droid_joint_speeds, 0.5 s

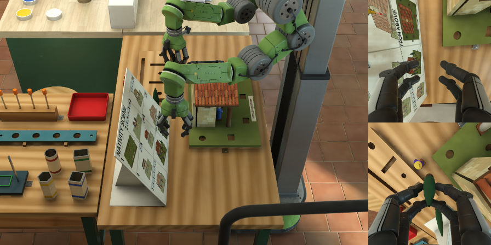R joints -27 -22 64 70 122 145 10, 414 -25 138, 0 1 -100, -76 65 0, 19, tips 18 -18 146, 18 17 146, -18 5 142, -18 -7 143. L joints 26 -32 81 58 52 -137 20, 408 355 143, 0 -1 -100, -100 9 0, 42, tips 19 29 147, 18 -29 146, -18 -29 146, -18 28 146. Torso joints 780. Base. Camera 390 1537 1383, -1 -70 -71, -100 0 1

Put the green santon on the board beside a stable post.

[-0.01, -0.21, 0.30, 0.11, -0.47, 0.55, 0.58, 0.97, 0.000, 0.000, 0.000, 0.000, 0.000, 0.000, 0.000, 0.000, 0.000, 0.000, 0.000, 0.000, 0.00, 0.00, 0.00, 0.00, 0.00, 0.00, 0.00, 0.67, 0.000, 0.000, 0.000, 0.000, 0.000, 0.000, 0.000, 0.000, 0.000, 0.000, 0.000, 0.000, 0.000, 0.000, 0.000, 0.000]
